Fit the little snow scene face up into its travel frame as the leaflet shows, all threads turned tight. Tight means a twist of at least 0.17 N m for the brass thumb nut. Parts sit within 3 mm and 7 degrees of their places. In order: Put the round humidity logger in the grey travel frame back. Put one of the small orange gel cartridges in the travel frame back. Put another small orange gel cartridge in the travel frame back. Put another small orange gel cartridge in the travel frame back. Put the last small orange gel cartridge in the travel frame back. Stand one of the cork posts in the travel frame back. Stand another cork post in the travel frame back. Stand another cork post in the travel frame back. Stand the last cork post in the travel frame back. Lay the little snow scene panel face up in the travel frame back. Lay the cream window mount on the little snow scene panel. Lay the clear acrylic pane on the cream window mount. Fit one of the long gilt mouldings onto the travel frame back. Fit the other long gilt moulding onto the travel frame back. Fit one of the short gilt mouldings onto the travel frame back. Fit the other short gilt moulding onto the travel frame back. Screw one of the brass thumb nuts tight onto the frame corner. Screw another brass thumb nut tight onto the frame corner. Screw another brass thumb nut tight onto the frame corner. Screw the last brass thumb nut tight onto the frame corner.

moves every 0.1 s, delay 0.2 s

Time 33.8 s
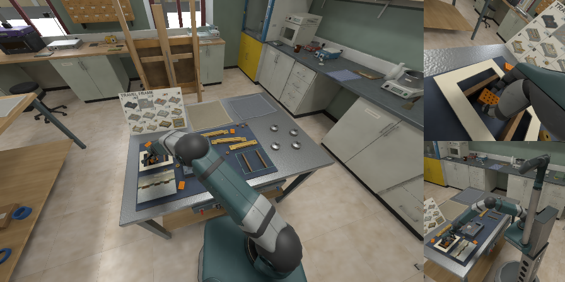C549 R410686377490599492438500579014t515526624i515566625m507544571e487579314 E501549

R501497500
R507481501500501500500m500500497
R516465504500503501500
R532468508500506501500m500500497
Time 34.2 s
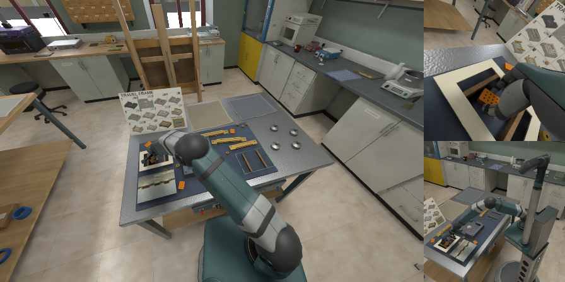C549 R410685377490599492438500579014t515526624i515566625m507544567e489577314 E501549

R545483511500508501500
R550492514499509501500
R551493514499510502500m500501498
R552493513500510502500
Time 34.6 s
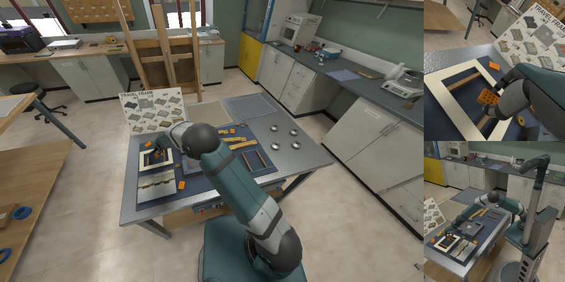C549 R428674381487599493448499585014t515526624i515566625m507544564e498565313 E501549

R553493514500510502500
R552493514500511501500
R552494514500511501500
R551499513500510501500
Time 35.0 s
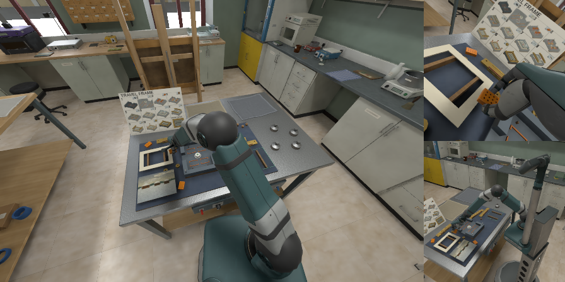C549 R446671386483598495460497592015t515526624i515566625m507545562e509557314 E501549

R546506512500510501500
R530517509500507501500
R515526505
R505520502
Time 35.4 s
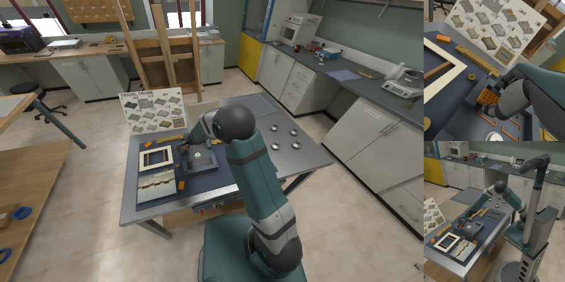C549 R466673392480598498475496597015t515526624i515566625m507545562e515556316 E501549

hold
hold
hold
R501502500500499499500
